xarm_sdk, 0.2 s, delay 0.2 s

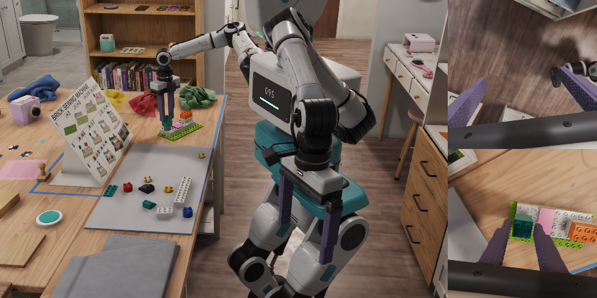R 224 -668 86, 1 0 -100, -91 -42 -1, 40. L 354 471 287, 0 0 -100, 0 -100 0, 128. Base. Camera 838 1064 861, -41 -79 -45, -89 45 1
right.set_servo_cartesian([224.4, -668.1, 85.6, -179.7, -0.1, -65.2])
right.set_gripper_position(268)
left.set_servo_cartesian([354.4, 471.1, 286.6, -179.9, 0.0, -0.1])
left.set_gripper_position(850)
base.move(0.0, 0.0, 0.0)

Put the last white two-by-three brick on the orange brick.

right.set_servo_cartesian([227.8, -659.5, 111.0, -179.7, -0.1, -64.9])
right.set_gripper_position(288)
left.set_servo_cartesian([354.5, 470.9, 286.7, -179.9, 0.0, -0.1])
